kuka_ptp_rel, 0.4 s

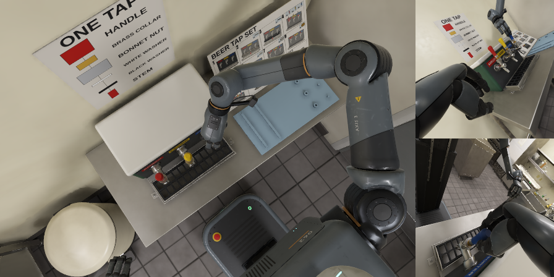R joints 95 59 -127 95 -22 49 64, 458 -114 1059, 0 0 -100, -50 87 0, 17, tips 16 29 123, 25 64 125, 6 62 124, -13 41 63. L joints -40 41 9 92 -48 58 68, 331 370 976, 37 -39 -84, -61 59 -53, 22, tips 17 -27 123, 25 -66 124, 6 -66 125, -14 -66 121. Torso joints 843. Base. Camera 316 44 2107, 15 -13 -98, -65 -76 0

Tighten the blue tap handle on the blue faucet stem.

R: PTP_REL {A1 4.79, A2 9.74, A3 -8.72, A4 19.30, A5 3.64, A6 -38.78, A7 30.51}
R: GRIP(1.8)
R: SET_thumb({thumb_x 0.3, thumb_y 2.9, thumb_z -1.9})
R: SET_index({index_x -1.0, index_y -2.8, index_z -0.9})
R: SET_middle({middle_x 0.0, middle_y -1.8, middle_z -1.8})
R: SET_ring({ring_x 0.0, ring_y 0.0, ring_z -2.7})
L: PTP_REL {A1 0.05, A2 0.07, A3 -0.01, A4 -0.09, A5 0.02, A6 0.02, A7 0.04}
L: GRIP(22.2)
